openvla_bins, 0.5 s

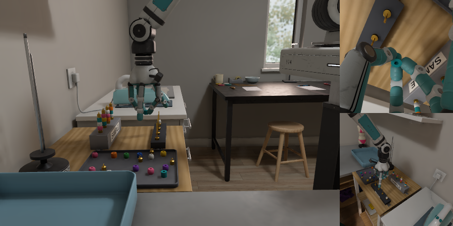R -80 -9 860, 2 97 23, -92 -8 39, 10, tips 0 -13 146, 92 -30 144, 8 11 146, -8 11 146, -95 -31 143. Base. Camera 313, -2 -97 -24

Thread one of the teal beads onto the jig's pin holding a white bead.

152 106 213 130 164 136 0 128 128 128 127 129 129 128 128 128 128 128 128 128 128 128 128 128 128
